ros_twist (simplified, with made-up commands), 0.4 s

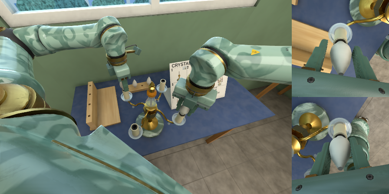R 367 42 281, -1 1 -100, 6 -100 -1, 33. L 342 315 279, 1 -2 -100, -52 -85 1, 45. Base. Head 34 52. Camera 115 43 627, 51 35 -79, 56 -83 0

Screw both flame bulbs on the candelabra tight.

right_twist: {linear: {x: 0.000, y: 0.000, z: 0.000}, angular: {x: 0.00, y: 0.00, z: 0.00}}
right_gripper: {position: 0.023}
left_twist: {linear: {x: -0.002, y: 0.002, z: 0.001}, angular: {x: -0.03, y: 0.03, z: 2.01}}
left_gripper: {position: 0.045}
cmd_vel: {linear: {x: 0.000, y: 0.000}, angular: {z: 0.000}}
head: {pan: 0.00, tilt: 0.00}
